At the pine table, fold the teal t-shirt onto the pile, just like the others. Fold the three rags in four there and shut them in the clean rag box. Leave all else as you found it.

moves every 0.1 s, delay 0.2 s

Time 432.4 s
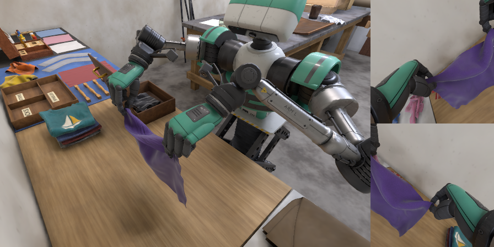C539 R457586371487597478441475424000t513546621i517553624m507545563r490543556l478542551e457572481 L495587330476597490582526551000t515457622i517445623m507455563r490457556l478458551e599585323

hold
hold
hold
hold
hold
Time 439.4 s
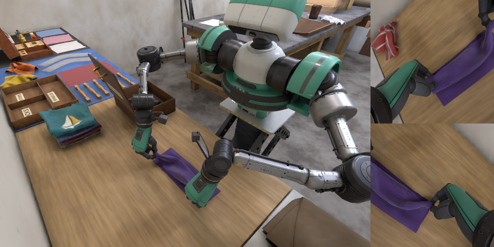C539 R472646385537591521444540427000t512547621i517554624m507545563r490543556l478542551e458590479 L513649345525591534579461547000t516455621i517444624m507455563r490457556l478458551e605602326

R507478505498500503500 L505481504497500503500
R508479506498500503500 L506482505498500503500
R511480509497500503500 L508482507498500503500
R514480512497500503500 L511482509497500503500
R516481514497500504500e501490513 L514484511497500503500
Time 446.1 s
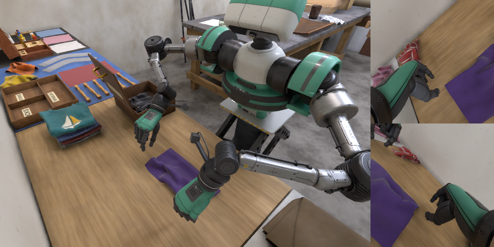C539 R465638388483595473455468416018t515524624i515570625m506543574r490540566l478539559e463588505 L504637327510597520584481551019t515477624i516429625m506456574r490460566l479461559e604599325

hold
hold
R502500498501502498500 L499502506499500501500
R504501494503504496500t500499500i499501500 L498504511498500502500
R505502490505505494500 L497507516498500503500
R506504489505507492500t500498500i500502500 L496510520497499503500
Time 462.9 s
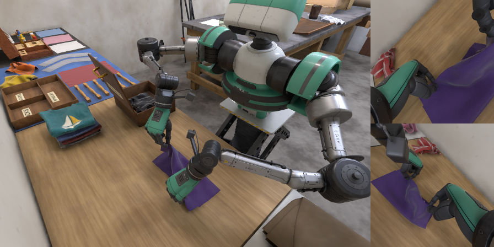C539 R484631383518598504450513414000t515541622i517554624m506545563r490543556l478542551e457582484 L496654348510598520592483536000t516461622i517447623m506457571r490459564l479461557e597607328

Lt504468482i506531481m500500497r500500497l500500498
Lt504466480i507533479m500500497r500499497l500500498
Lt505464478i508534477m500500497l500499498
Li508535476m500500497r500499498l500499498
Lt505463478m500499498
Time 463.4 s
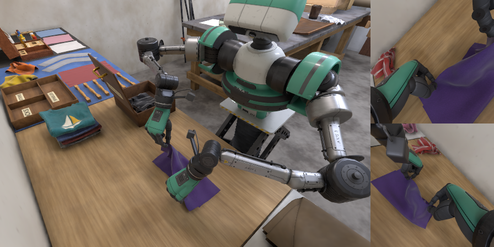C539 R484631383518598504450513414000t515541622i517554624m506545563r490543556l478542551e457582484 L496654348510598520592483536000t516460622i517447623m506457566r490459559l479460553e597607328

Lr499499498l500499499
Li508536476m500499499
Lr499499499
Lt505463477
L501499500i508537475
L501494500
R499499502501499500500 L502487501500501500500r500499500
R499499503501498499500 L505480503500502500500
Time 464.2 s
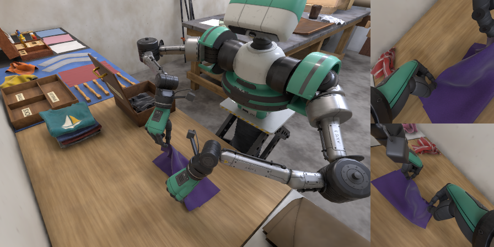C539 R484631383518598504450513414000t515541622i517554624m506545563r490543556l478542551e457582484 L497653348510598520592483536000t516459622i517447623m506455563r489457556l478459551e597607328

R499498504501498499500 L508476505500502500500
R499498505501498499500 L509475506501502500500
R500498506501497498500 L510475507501503500500
R502497507501497498500 L513476509501503500500
R504496508501497498500 L515477511502504499500
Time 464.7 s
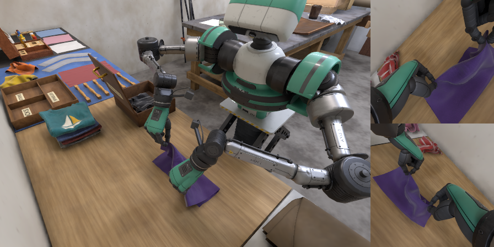C539 R483630385519598507453515413000t515541622i517554624m506545563r490543556l478542551e458582486 L499643350510597520593484533000t516459622i517447624m506455563r490457556l478459551e599604327

R506495509501496497500 L517480512502504498500
R507496510501496497500 L517483514502503498500
R508497510502497497500 L518487515502502498500
R510497510503498496500 L519490516503501497500e508493498
R511497511503498495500 L520493516504501496500
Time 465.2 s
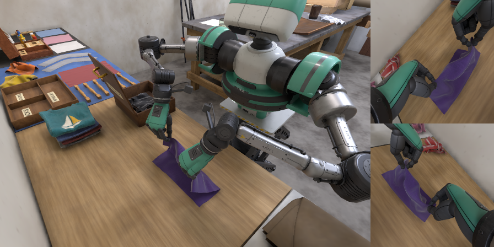C539 R485629389523597510459518410000t515541622i517554624m506545563r490543556l478542551e458582490 L507632356513597522595482527000t516459622i517447624m506455563r490457556l478459551e603600325

R513497512503498495500 L521494517504500495500
R515499513504499495500 L521496518504500495500
R516500513504499495500 L521499517504500495500
R516504514504499494500 L520505516505500494500
R517508515505500494500 L520510516505500494500
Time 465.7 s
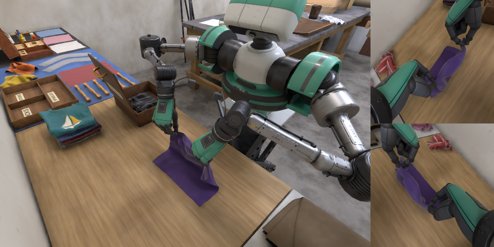C539 R492627396530594516464527410000t515542622i517554624m506545563r490543556l478542551e459582493 L518628366519594528593474525000t516459622i517447624m506455563r490457556l478459551e607598325

R518513515506500494500 L519514516505500494500
R517515514505500494500e501502504 L517517515505501494500
R515517513505500495500 L515519513505501494500
R513518511504500496500 L513520511504500495500
R511521509503500496500 L512522510503500496500
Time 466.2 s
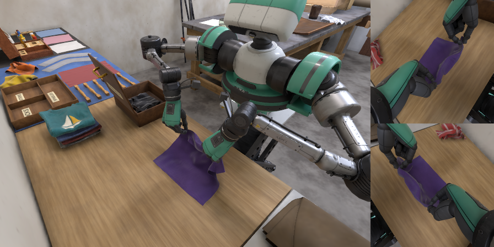C539 R501632404539589525468538413000t515542622i517554624m506545563r490543556l478542551e459583495 L528634375528589536590463521000t516458622i517447624m506455563r490457556l478459551e612600325

R509523508502500497500 L510523509502500497500
R507520506501500498500 L507520506502500498500
R505515504501500499500 L505515504
R502508502 L502508502
hold
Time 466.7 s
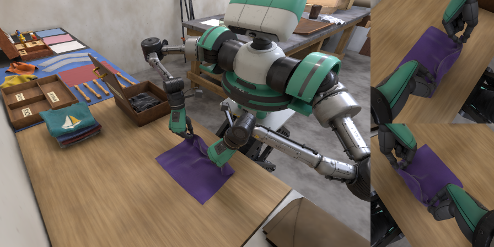C539 R506643409544585529471544415000t515542622i517554624m506545563r490543556l478542551e460587497 L534645380534585541587455519000t516458622i517446624m506455563r490457556l478459551e615603327

L500500500
hold
Rt506537478 L501500500t505464479
R502500501t504528485i506471484m500500502r500499502l500499501 L502500501t504472486i506529484m500500502r500501502l500500501
R503500502t501508497i501490496m500499503r500499504l500499503 L503500502t501492497i502510496m500500504r500501503l501501503
R504500503500500499500t500492501i499506501m500499509r500497507l501498507 L504500503501500499500t499508502i499494501m500501508r500502508l501502507
R504500504t500492502m500499506r500498507 L504500504i499494501m500501506r500502507
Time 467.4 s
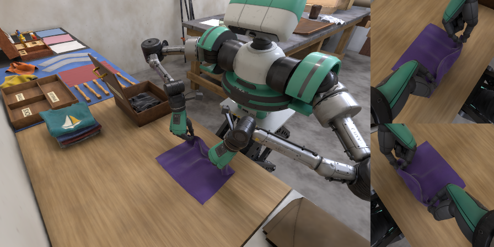C539 R507645410544585530471545416000t515541622i517554624m506545563r490543556l478541551e460588497 L535647381534584541587455519000t516458622i517446624m506455563r490457557l478459551e616604327

R504500503501500499500t500487502i498512502 L504500503t499514502i497489501
R503500502t500494501i499506501m500500502l500500502 L503500502t500506501i499495501m500500502r500500502l500500502
R501498501t500494500i499507500m500500502r500500502 L502498501500499499500t500507500i499493500m500500502r500500502
R500493501501501500500t500499500i500501500m500500502l500500501 L501493500t500501500i500499500m500500502e498494498
R498479501501502500500t500494500i500505500m500500502 L501480498500498499500t500506500i500494500m500500502
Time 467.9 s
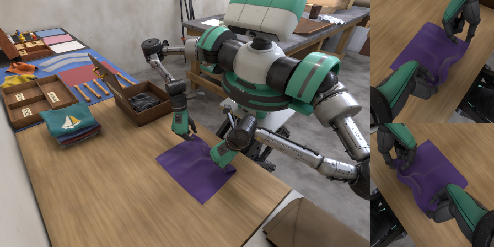C539 R509646411546584530471546416009t515530624i515564626m507544571r490540565l479539558e460588497 L537647382535584542587454518008t515470625i515437626m506456571r490460565l479461559e617604328

R496468501501503501500t500498500i500502500 L502469495499498499500t500502500i500498500
R492471498499504504500t500496500i500504500 L499471490496496502500t500504500i500495500
R488481494496505508500i500502500 L495480485493495505500t500501500i500498500
R480488488495505510500t500497500i500502500 L488487478491495506500t501503500i500497500
R473490482495505510500i500502500e498492495 L482490472491495507500
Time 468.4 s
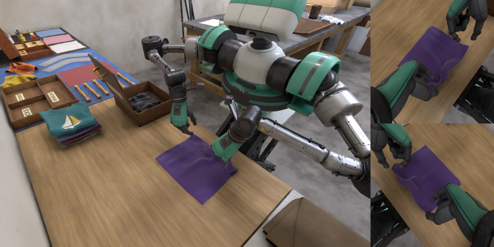C539 R507635411545585529467546417016t515525624i515568625m507544574r490540566l479539559e460584498 L537637380533585541586455523015t515475624i515432625m507456574r490460566l478461559e617599326

R469493479495505510500 L478493468491494507500t500502500
R469496478495506511500 L477496468491494507500
R472500479495506510500 L478500471491495507500
R474504479494505509500 L479503474492495507500
R475510480494504508500 L480510475493495507500
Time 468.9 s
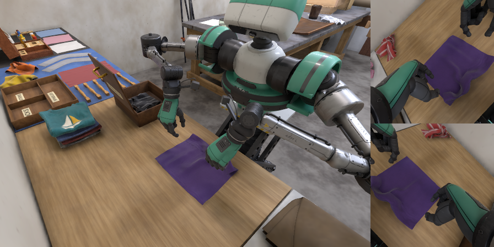C539 R493631401531594516451530418020t514523624i515571626m507544574r490540566l479539559e459581495 L527633365519594529587470539020t515477624i515429625m507456574r490460566l478461559e616596325

R476515481494504508500 L480515475493495507500
R477519482495505508500e498506492 L481519477493496507500
R480523484495505508500e498507493 L483522480494496507500
R484525487495503507500e500510494 L486525484495497506500
R489527491496502505500e501513495 L490526489496498505500
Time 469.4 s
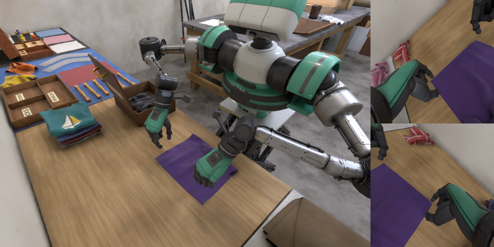C539 R480637390518598504441514420020t514523624i515572626m507544574r490540566l479539559e458584491 L517639350506598517586486549020t515478624i515429625m507456574r490460566l478461559e615599326

R493524494497501504500e501511496 L494523494497499504500
R496519497497500503500e501508499 L497520496498499503500
R498510498 L498510498498500502500
L499503500499500501500
hold
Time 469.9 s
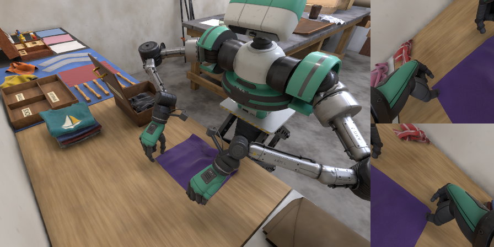C539 R474649385510599498438504422020t514523624i515572626m507544574r490540566l479539559e459589488 L512650344499599511585496552020t515478624i515429625m507456574r490460566l478461559e616604327

L501500500
R500500501 L501500500
R501502501 L501502501
R503504501500500501500 L502505502500500501500
R504506502 L503506503
R503506502 L503505503499500501500
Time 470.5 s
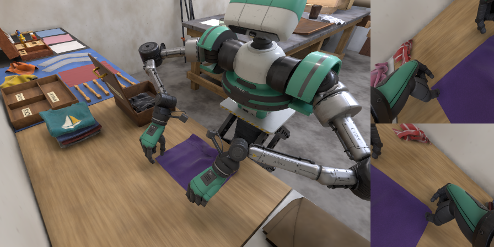C539 R474651384509600496438503422020t514523624i515572626m507544574r490540566l479539559e459590488 L511652344497600509585497553020t515478624i515429625m507456574r490460566l478461559e616604328

hold
L500501501
hold
hold
hold
R501501500 L500501501
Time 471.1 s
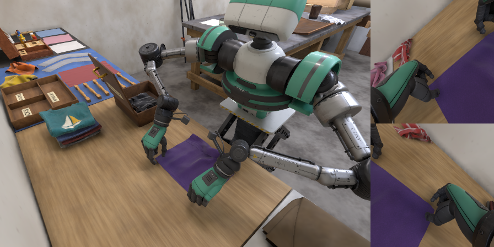C539 R475653385508600496438502422020t514523624i515572626m507544574r490540566l479539559e459591488 L512655345496600508585499552020t515478624i515429625m507456574r490460566l478461559e617605328

R501503500 L500502501
R500503500 L500503500
R500503500 L500502500
R500503500 L500502501
R501504500 L501503501
R501504500500500500500 L501503500
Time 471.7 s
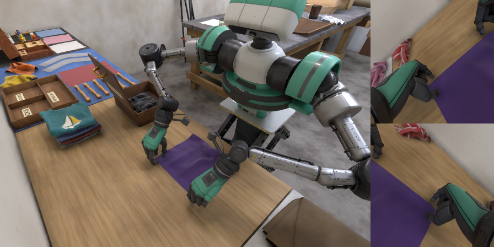C539 R475654385508600496438502422020t514523624i515571625m507544574r490540566l479539559e459591488 L512656345496600508585499552020t515478624i515429625m507456574r490460566l478461559e617605328

hold
hold
Lt501501500
hold
R500503500
Li499500500
hold
Lt501501501
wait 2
R501503500500500500500
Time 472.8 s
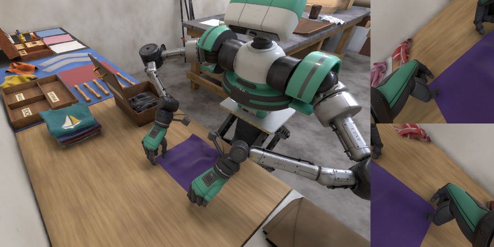C539 R475654385507600495438501422020t514522624i515571625m507544574r490540566l479539559e459592488 L512656345496600508585499552019t515477624i515429625m507456574r490460566l478461559e617605328

Lt501502500
R501503501500500501500
R501503501500500501500t501500500
hold
Ri499501500 Li501500500
hold
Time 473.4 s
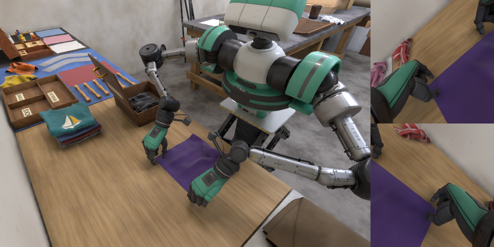C539 R475654385506600494438499422020t515523624i515571625m507544574r490540566l479539559e459592488 L512656345496600508585499552020t515477624i515429625m507456574r490460566l478461559e617605328

R500503500500500500500 Lt501502501
Li500499500
hold
Rt501501500i500498500 Lt500499500i499502500
R500504500t501505499i501494499r500500499 L500503500t500494499i500506499r500500499
Rt501514497i502486497m500500497r500500497l500500498 Lt500498500i500502500r500500499
Rt502522494i503479494 Lt501493499i501505499
Rt502520495i503483495m500500497r500500497l501500497 Lt501487497i501511497m500500497r500500497l501500498
Rt502518494i503484494m500500497r500500497 Lt500499500i499500500m499500500r500500501l501500500
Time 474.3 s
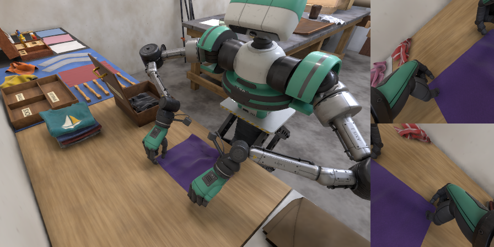C539 R475655385506600494438499422007t515531622i516561623m507544572r490540564l479539558e459592488 L512656345496600508585499552016t515475624i515432625m507456574r490460566l478461559e617605328

Rt501509498i501492498m500500497r500500497l501501498 Lt501491498i501507498m500500499r500500499l500500499
R501502500t499503500i499496500m500500497r500500497l500500498 L500502500t501484495i502515495m500500497r500500497l500500498
R501503500t499500500i499499500m500500497r500500497l500500498 Lt502483494i503517494r500500497
Rt499499501i499499500m500500497l500500498 L500502500t500492498i501508498m500500497r500500497l501499498
R500504501t500498502i500501501m500500497r499501498l500501498 L500502500t500498500i500502501m500500497r500500497l501499498
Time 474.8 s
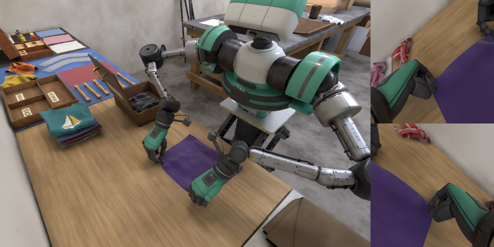C539 R475655385506600494438499422000t516541621i517555623m507544567r491540560l479540555e459592488 L512656345496600508585499552000t516461621i517446621m506456571r490460563l479461557e617605328

Rt499496502i499502501 Lt499501501i499499501m500500497l501499498
Ri500502501m500500501r499502500l500501500 L500503500i499498501m500500497r500499497l500500498
Ri499502501m500500503r500501502l500500502 Lt499502501i499498501m500500497l500500498
Rt499495502i499503501m500500502r500500502 Lt499503501i499498501
R500504501t499494502i499504501m500500502r500500502l501499502 Lt499505502i499497501m500500501r500500501l500500501
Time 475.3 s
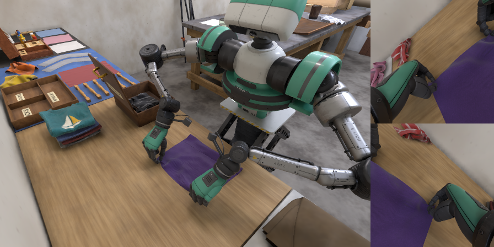C539 R475655385506600494438498422000t516540622i516556624m507544565r490541558l478541553e459592488 L512656345496600508585499552000t516461622i516445623m507456567r490460559l479460554e617605328

Rt500491502i499507501m499500505r500499504l501499504 Lt499508503i499494502m500500504r500500504
Rt500490502i499508501r500499505 L500504500t499509503i499492502m500502506r500501503l500501506
Rt499489502m500501504r500500505l500499504 L500504500t499510502m500502505r500500502
Rt499489503i499506502m500500502r500500502l500500502 Lt500510502i499493501m500501504r500500502
R500504501t499494502i499503501m500500503r500500501l500500501 L501504499t500506502i499496501m500499504r500500504
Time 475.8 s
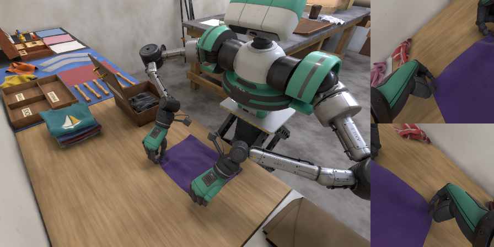C539 R475655385506600494438498422001t516537623i516560624m506544571r490540564l479539558e459592488 L512656345496600508585499552000t515463623i516440625m507457570r490460562l478460557e617605328

R500504501t500499501i500501500m500499502 Lt500498500i500502499m500498502
Rt500508498i501492498m500500499r500500498l500500498 L500503499t500491498i501510497m500499499r500500499l501500498
Rt501515495i502485495m500500497r500500497l501500497 Lt501484495i503517495m500500497r500500497
Rt501517494i502484494m500500497r500500497 Lm500500497l501499497
R499502499t500507498i501494498m500500497r500500497l501501497 Lt501491497i501508497m500500497r500500497
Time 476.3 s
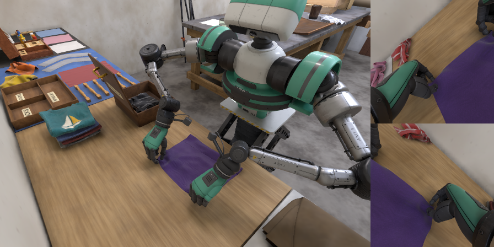C539 R475655385506600494438499422000t516538623i516558624m506544573r490540564l478539558e459592488 L512656345496600508585499552000t516461622i516444623m507457573r490460564l479461558e617605328

Rt500509497i501492497m500500497r500500497 L500503500t501490497i501508497m500500497r500500497l500500498
R500503500t502519492i504482492m500500497r500500497l500500498 Lt501488496i501510496m500500497l500500498
Rt502520491i504480491m500500497r500501497l500500498 Lt501489496m500500497r500500497l500500498
Rt501518492i503482492m500500497l500500498 Lt501490497i501509497m500500497l500499498
R500504500t502520491i504480490m500500497r500501498l500501498 Lt501488496i502511496m500500497r500499498l500499498
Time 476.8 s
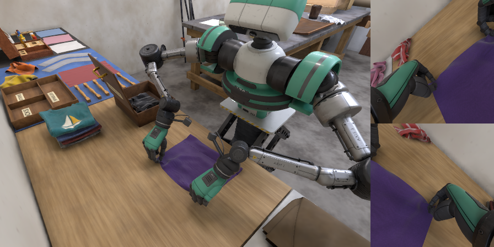C539 R475655385506600494438499422000t517544621i517554623m507544568r490540560l479540554e459592488 L512656345496600508585499552000t516460622i517446623m507456568r490460560l479460554e617605328

Rt501523489i503477488m500500497r500501498 Lt503478490i504521490m500499498
Rt502527485i502472484l500501499 Lt504470485i506527485m500499498r499499499l500499499
R499504500t504532480i506466478m500501498r499501499l500501499 Lt505463478i507534478r499499499
Rt505534479i507465477r499501499 Lt506463477i508534477l500500499
Rt505534478 Lt506463476i508535476r500499499
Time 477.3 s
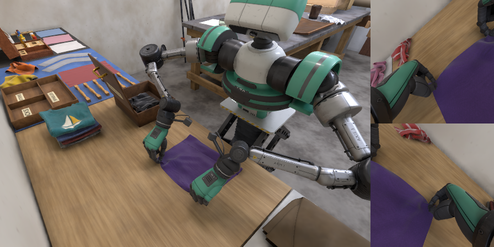C539 R475655385506600494438498422000t516545621i517554623m507544564r490542557l478541552e459592488 L512656345496600508585499552000t516459623i517447623m507456564r490459557l478459552e617605328

Rr500501499 Lt506463476m500500499r500498499
Ri508464476
Li508536476
Rt506534478 L500504500
hold
R498503501 Lt506463477
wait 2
Lt506463476
hold
R499501501 L501501500
R499495502 L502496499
R499487502501500499500 L501488498
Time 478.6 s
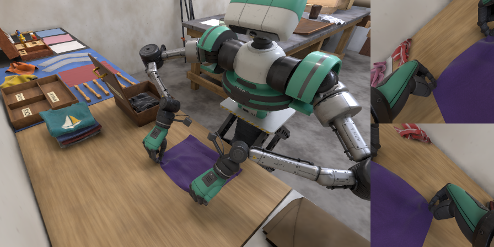C539 R475655385506600494438499422000t516545621i517554623m507545563r490543556l478542551e459592488 L512656345496600508585499552000t516457622i517446623m507455563r490457556l478459551e617606328

R499477501 L501479498t506465478i508535477
R498473501t506534478 L500474498499500501500t504471485i506529484m500499499r500500499l500499499
R497472499499500501500 L498473497498500502500t503478490i504522490m500499498r500499498
R496472497499500502500 L496473496498500502500t502483493i503516493
R494473494498500502500 L494473494498500502500t502482493i503517493m499500500r499500500
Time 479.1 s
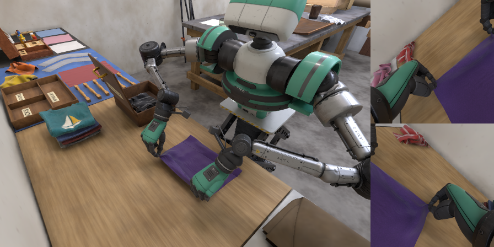C539 R474645385506600494438499422000t516546621i517554624m507545563r490543556l478542551e459589490 L512647344495600507585500553000t515458623i517447624m507455562r490457555l478458551e617603328

R492473493498500502500 L492473493498500502500r500500501
R491473492498500502500e498488496 L491473492498500502500
R491473492498500503500 L491474493498500502500t502480492i503518492m500500501
R491474492498500503500 L491474492498500502500
R491474492498500502500 L491473492498500503500r500501500l501501501e493490497
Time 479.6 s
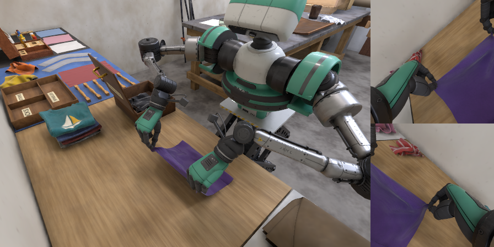C539 R470631382502600491438494422000t516546621i517554623m507545563r490543556l478542551e458584489 L508632341491600504585505553000t515459624i517447624m506455562r490456555l478457550e615600326

R491475493498500502500 L492474493498500503500
R491474493498500503500 L491474493498500502500
R491475492498500503500 L491475493498500502500
R490474491498500502500 L490475491497500503500
R490475492498500502500 L490475491
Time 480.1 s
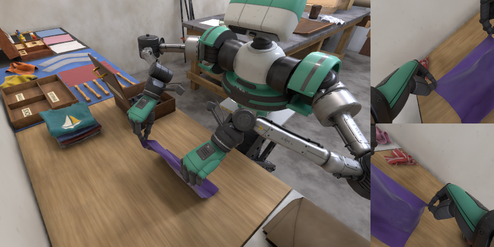C539 R466617378498599487439488422000t516545621i517554623m507545563r490543556l478542551e458580487 L504618336487599500585511552000t515459624i516447624m506455562r490457556l478458551e610596324

R490475492498500503500 L490474491498500502500
R490475492498500503500e500489493 L490475492498500503500
R490475492498500502500e500488494 L491475492497500503500
R490474492497500502500 L491474492497500503500
R490474492497500503500 L491475492498500502500
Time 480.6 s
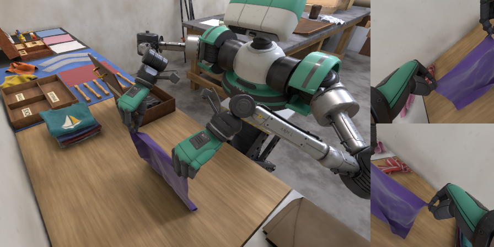C539 R460603373493598484439483422000t516545621i517554623m507545563r490543556l478542551e457575484 L498605331483598496584517552000t515459624i516447624m506454562r490457556l478458551e604593323

R491474492498500503500 L490475492498500502500
R491474492498500502500 L490474492498500503500
R490475492498500502500 L491474492498500503500e490488500
R491476493498500502500 L492476493498500502500
R493482495498500502500 L494481494498500502500
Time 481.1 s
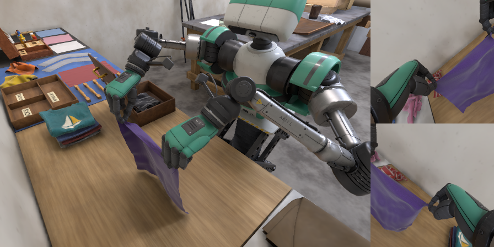C539 R456591369490598480440478423000t516545621i517554623m507545563r490543556l478542551e458571480 L493593327479598493583521551000t515459624i516447624m506454562r490457556l478458551e598589323

R496489497 L496489497
R498494498 L498495499
hold
hold
hold
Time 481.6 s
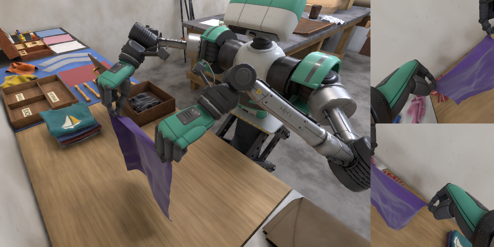C539 R453583366488597478441475423000t516545621i517554623m507545563r490543556l478542551e458568477 L490585325477597491583525550000t515459624i516447624m506454562r490457556l478458551e595585323

hold
hold
hold
hold
hold
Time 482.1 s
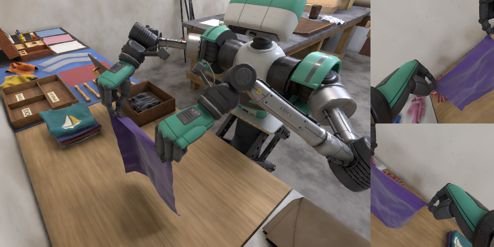C539 R453583366488597478441475424000t516545621i517554623m507545563r490543556l478542551e458568477 L490585325477597491583525550000t515459624i517447624m506454562r490457556l478458551e595585323

hold
hold
hold
hold
hold
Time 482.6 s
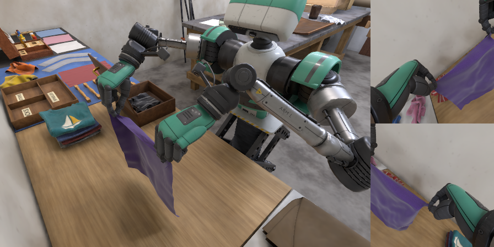C539 R453583366488597478441475424000t516545621i517554623m507545563r490543556l478542551e458568477 L490585325477597491583525550000t515459624i517447624m506454562r490457556l478458551e595585323

hold
hold
hold
hold
hold
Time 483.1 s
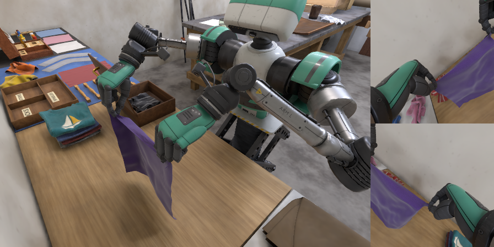C539 R453583366488597478441475424000t516545621i517554623m507545563r490543556l478542551e458568477 L490585325477597491583525550000t515459624i517447624m506454562r490457556l478458551e595585323

hold
hold
hold
hold
hold
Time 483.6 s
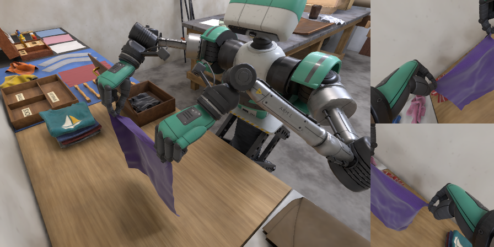C539 R453583366488597478441475424000t516545621i517554623m507545563r490543556l478542551e458568477 L490585325477597491583525550000t515459624i517447624m506454562r490457556l478458551e595585323

hold
hold
hold
hold
hold
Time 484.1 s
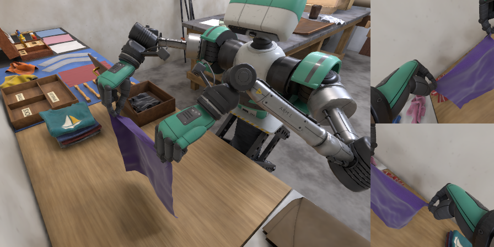C539 R453583366488597478441475424000t516545621i517554623m507545563r490543556l478542551e458568477 L490585325477597491583525550000t515459624i517447624m506454562r490457556l478458551e595585323

hold
hold
hold
hold
hold
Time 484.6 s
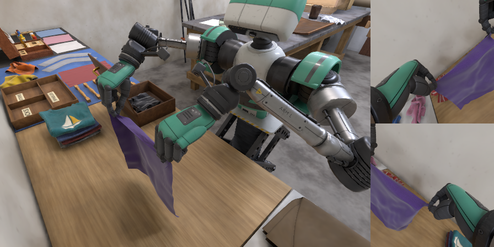C539 R453583366488597478441475424000t516545621i517554623m507545563r490543556l478542551e458568477 L490585325477597491583525550000t515459624i517447624m506454562r490457556l478458551e595585323

hold
hold
hold
R503503504501500500500 L504502502501500499500
R506506509502501499500 L509506504501500498500
R510511513502501497500 L514510507502500497500
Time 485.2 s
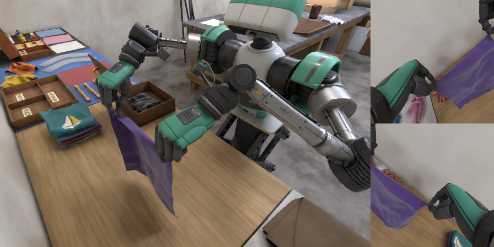C539 R453583366488597478441475424000t516545621i517554623m507545563r490543556l478542551e458568477 L490585325477597491583525550000t515459624i517447624m506454562r490457556l478458551e595585323

R513513515503500496500 L518513510503500497500
R515516516503500496500 L518515511503499496500t503475489i504522489
R515517515504500496500e500503511 L517517512503499495500t504471485i506526485
R514518515504500496500e501501510 L517518512504500495500t504467482i506530482
R514518514504500496500 L517518511504500496500t505464479i507534479
